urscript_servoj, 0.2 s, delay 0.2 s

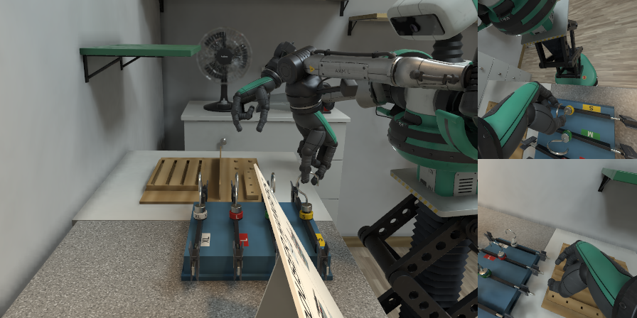R joints 71 43 -50 121 58 -81 76, 484 -34 203, 1 47 -88, 100 -1 1, 20, tips 15 23 124, 15 71 125, 6 43 74, -10 40 66, -21 39 59. L joints 123 57 -108 115 123 -88 -87, 376 190 152, 25 21 -94, 74 58 33, 7, tips 16 -31 124, 16 -62 125, 6 -44 71, -10 -41 64, -21 -39 58. Torso joints 272. Base. Camera 553 926 421, -4 -95 -30, -100 4 2
servoj([1.2413, 0.7459, -0.8746, 2.1127, 1.0147, -1.4197, 1.3230]) # right
rq_move(203) # right
set_thumb([0.015, 0.023, 0.124]) # right
set_index([0.015, 0.071, 0.125]) # right
set_middle([0.006, 0.043, 0.074]) # right
set_ring([-0.010, 0.040, 0.066]) # right
set_little([-0.021, 0.039, 0.059]) # right
servoj([2.1522, 0.9986, -1.8883, 2.0069, 2.1516, -1.5421, -1.5124]) # left
rq_move(237) # left
set_thumb([0.016, -0.031, 0.124]) # left
set_index([0.016, -0.062, 0.125]) # left
set_middle([0.006, -0.044, 0.071]) # left
set_ring([-0.010, -0.041, 0.064]) # left
set_little([-0.021, -0.039, 0.058]) # left
set_torso([0.272])
set_base([0.000, 0.000, 0.0000])

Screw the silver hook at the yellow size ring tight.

servoj([1.2405, 0.7457, -0.8754, 2.1132, 1.0135, -1.4194, 1.3237]) # right
servoj([2.2382, 1.0403, -1.9430, 2.0257, 2.1309, -1.4203, -1.0073]) # left
set_index([0.015, -0.063, 0.125]) # left
set_middle([0.006, -0.044, 0.072]) # left
set_base([0.000, 0.000, 0.0001])
